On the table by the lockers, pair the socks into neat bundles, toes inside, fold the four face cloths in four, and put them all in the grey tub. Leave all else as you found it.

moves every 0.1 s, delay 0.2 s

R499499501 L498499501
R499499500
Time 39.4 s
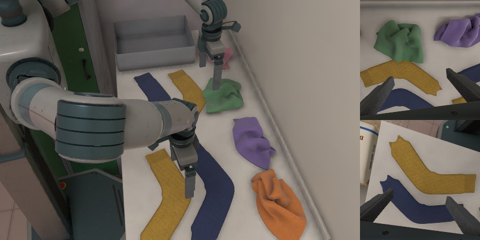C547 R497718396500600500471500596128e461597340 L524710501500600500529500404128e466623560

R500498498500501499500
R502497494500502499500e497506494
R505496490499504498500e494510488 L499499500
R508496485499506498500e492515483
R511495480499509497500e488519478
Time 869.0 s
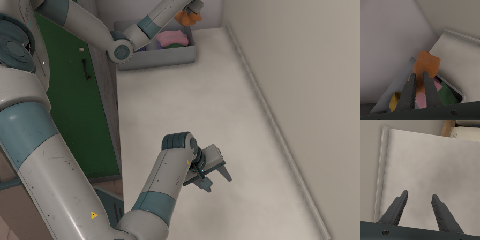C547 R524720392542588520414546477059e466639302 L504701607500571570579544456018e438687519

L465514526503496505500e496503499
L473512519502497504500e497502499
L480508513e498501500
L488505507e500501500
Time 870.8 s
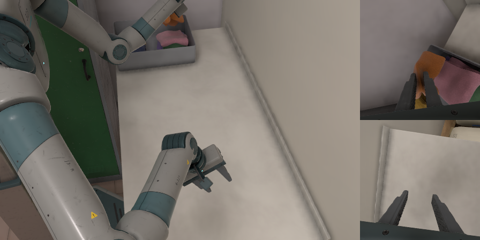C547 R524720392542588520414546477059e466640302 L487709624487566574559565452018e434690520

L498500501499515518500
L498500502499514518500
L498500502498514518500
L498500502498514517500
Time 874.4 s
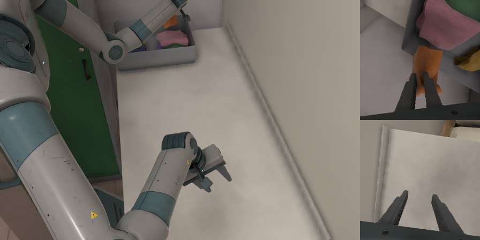C547 R525720392542588520414546477059e466639302 L486710628485559579422542454017e431691523

L498501502503519529500e503502483
L499499500500499499505e501499502
Le501498508
hold
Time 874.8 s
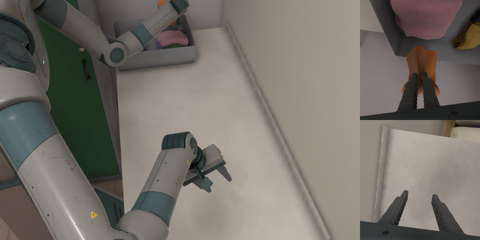C547 R524720391542588520414546477059e466640302 L485711628484553583407519470017e432692518

L498500501
hold
hold
hold
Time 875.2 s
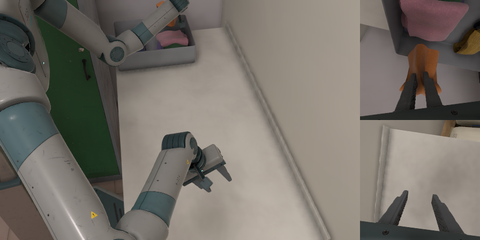C547 R524720392542588520414546477059e466640302 L485711628484556581411528463017e432691520

hold
hold
hold
hold
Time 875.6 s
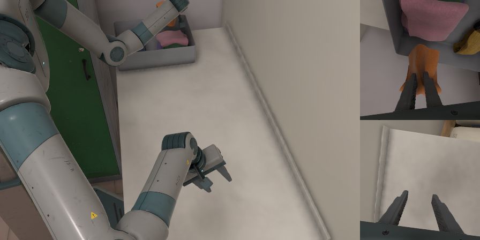C547 R524720391542588520414546477059e466640302 L485711628484556581411528463017e432691520

hold
hold
hold
hold
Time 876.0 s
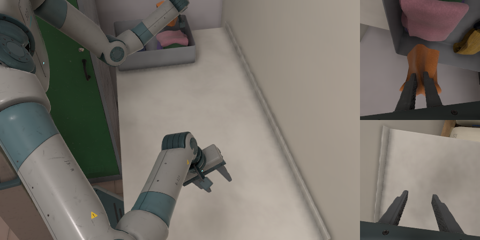C547 R524720391542588520414546477059e466640302 L485711628484556581411528463017e432691520

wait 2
L499500501500503503500
L499500501500506508497
L498501502501510513500
L498502502501512516500
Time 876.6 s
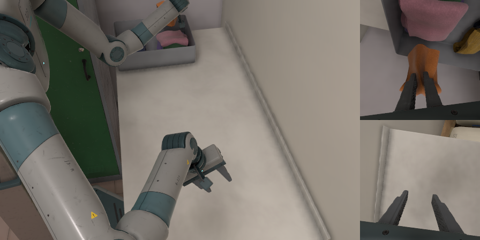C547 R524720391542588520414546477059e466640302 L485711628484556582410527465016e432691520

L497503503502512517500
L498504504503511516497
L498505505505509514500
L498507505506507510500
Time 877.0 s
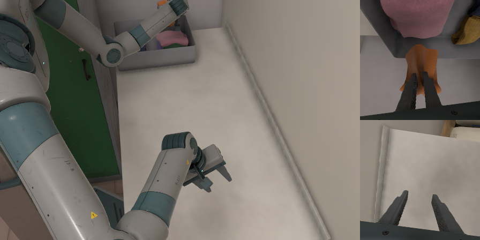C547 R524720392542588520414546477059e466640302 L485712629485551585403511477014e428693521

L498509507507504507500
L498512508508502504500
L497515509508501502500
L497517508508501502500
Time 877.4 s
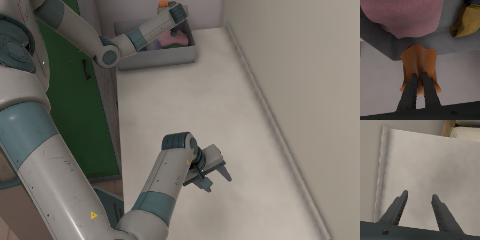C547 R524720391542588520414546477059e466640302 L485715631486542590401500484014e424695524

L497515507507501501500
L497511506506500501500
L498506504
hold
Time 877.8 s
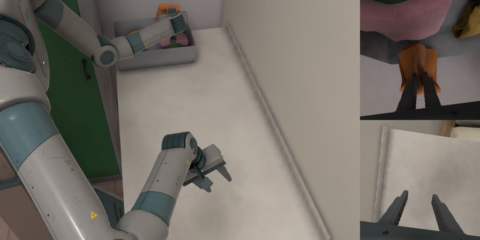C547 R524720392542588520414546477059e466640302 L484719633486535593401500485014e422696525

hold
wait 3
L500502499
L502505496501500500500
L502507495
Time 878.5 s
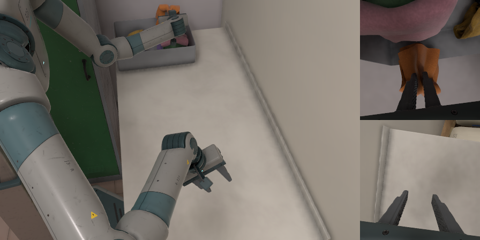C547 R524720392542588520414546477059e466640302 L484721634486532593401500485014e421696526

L502508494502500501500
L501508495
L500508495502500501500
L499506497
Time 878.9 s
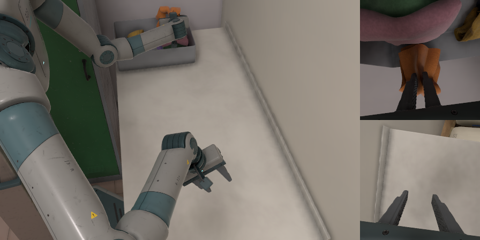C547 R524720392542588520414546477059e466640302 L485723632485531594401500485014e422696526

hold
hold
hold
hold
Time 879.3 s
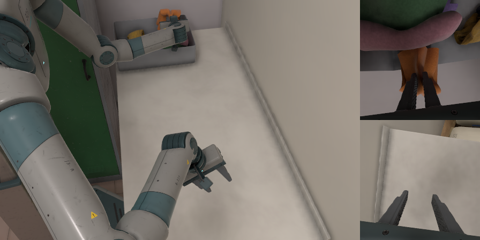C547 R524720392542588520414546477059e466640302 L486725631485530594401500485014e422696525

hold
hold
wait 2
L499499501500500499508
hold
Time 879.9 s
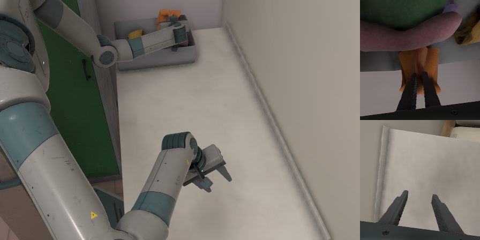C547 R524720392542588520414546477059e466640302 L486725631485530594401500485014e422696525

hold
hold
hold
hold
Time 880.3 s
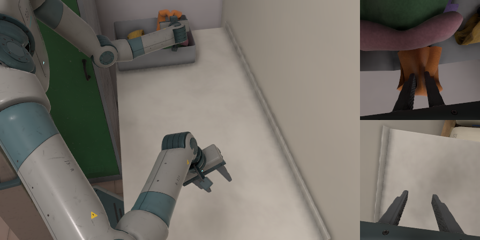C547 R524720392542588520414546477059e466640302 L486725631485530594401501485022e422696525

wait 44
L499500499
L499500496
L500501492
L501501490
L501502488500500500504
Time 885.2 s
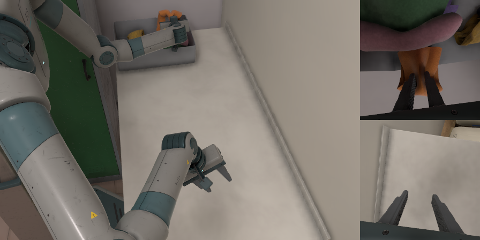C547 R524720392542588520414546477059e466640302 L486725630485530594401501485022e422696525

L501502488
L501503487
L501503488499500500500
L501504488
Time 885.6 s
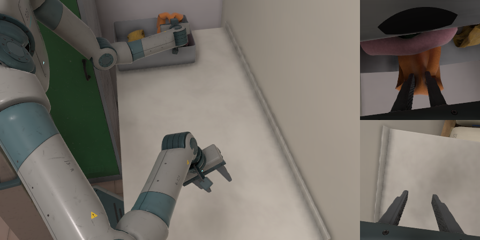C547 R524720391542588520414546477059e466640302 L486726626486530594401501485026e421697523

L500503492499500500500
hold
hold
hold
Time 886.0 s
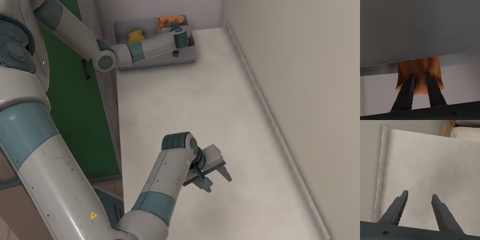C547 R524720391542588520414546477059e466640302 L487727623486531594401500485026e421697520

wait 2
L499501497498500500505
L499503494497500499511
L500504492496500499500
L500505491496500499516
L500504491496500499500
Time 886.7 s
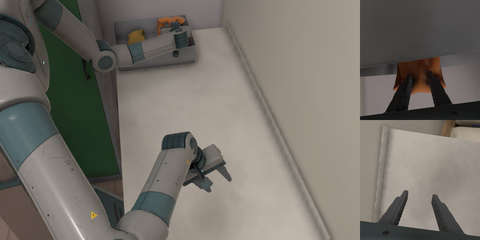C547 R524720392542588520414546477059e466640302 L487728622486532594401500485037e421698519

L499505491496500499521
L499504491497500499500
L499502492497500499525
L499500492
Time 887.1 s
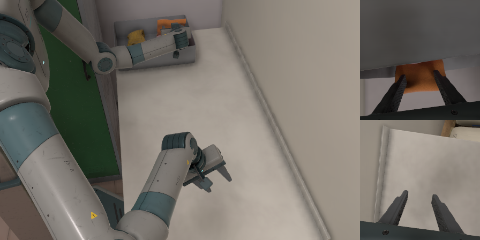C547 R524720391542588520414546477059e466640302 L487730618486537592401500485074e421698517

L499499492498500500525
L499499493498500500500
L499497494
hold
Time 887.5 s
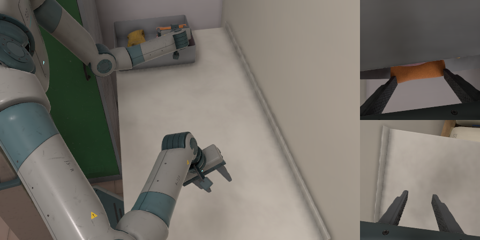C547 R524720391542588520414546477059e466640302 L487730616486539591401501485125e421699515

hold
L498499500
hold
hold
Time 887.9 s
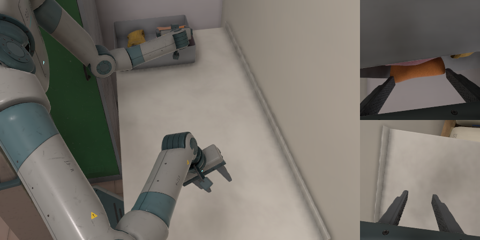C547 R524720391542588520414546477059e466640302 L487730614486540590401500485125e421699514

hold
L500499495498500499500
L501499490497500499500
L501498487496500499500
L501498486495500499500
L501497485494500499500
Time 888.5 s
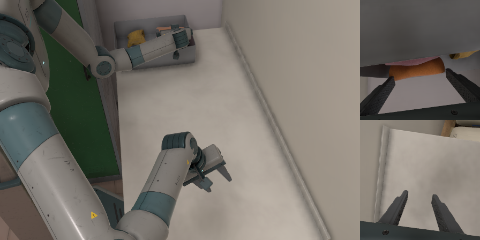C547 R524720392542588520414546477059e466640302 L488729612487542590401501485125e421699513

L501496486493500499500e508497487
L502494486492500499500
L502493487491500498500
L501494491
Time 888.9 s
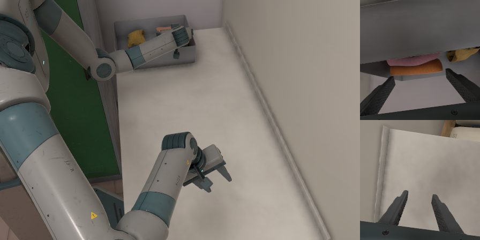C547 R524720391542588520414546477059e466640302 L488729607487548586401500485125e422699509

hold
hold
hold
L498490506496500499490
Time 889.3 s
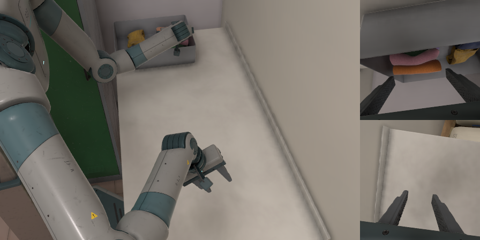C547 R524720391542588520414546477059e466640302 L489727604488554583401500485125e423698506

L497480511492500499482
L495475520486500497500
L494477526481500497497
L493482530478500496500
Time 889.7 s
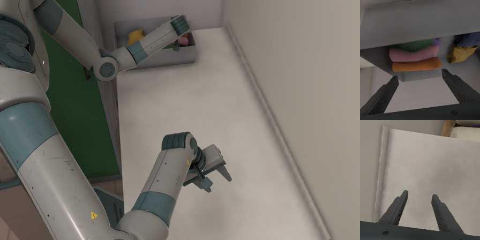C547 R524720391542588520414546477059e466640302 L489724606488559580401500485107e425698506

L493486531477500496497
L493490530479500496500
L494493527481500496500
L495496521484500496500
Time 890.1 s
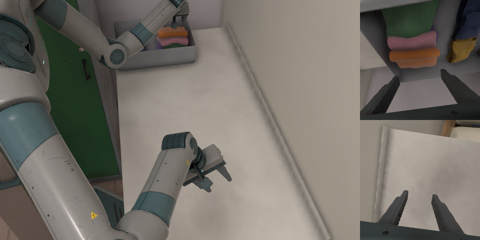C547 R525720392542588520414546477059e466640302 L487718617490578561401500485101e434690519

L496497516488500497500
L497498510
hold
hold
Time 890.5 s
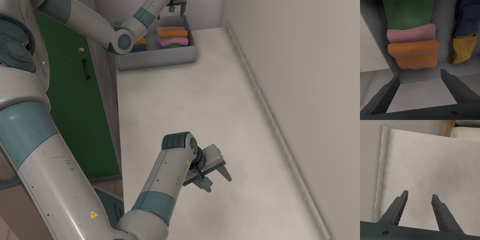C547 R524720392542588520414546477059e466639302 L486717623493587549401500485101e438685527

hold
hold
L495500501500497498500
L491500501500493496503
L486501500500488493500
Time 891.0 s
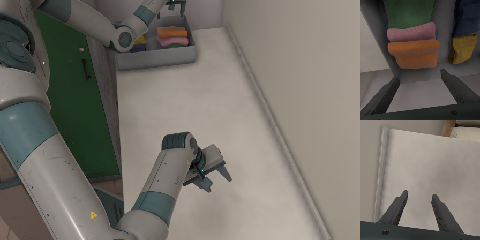C547 R524720391542588520414546477059e466639302 L486717623493587548401500485101e438684529

L483501500501485490503
L480501500501482489500
L479501501502481488503
L479501501502481488500e501503489
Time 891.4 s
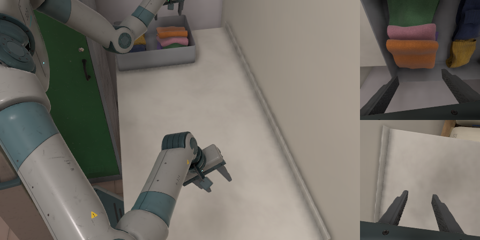C547 R524720392542588520414546477059e466639302 L482717624494588547405509472105e437685527

L479501501501481488500
L479501501501481488500
L478501501501481488504
L478501501501480489500
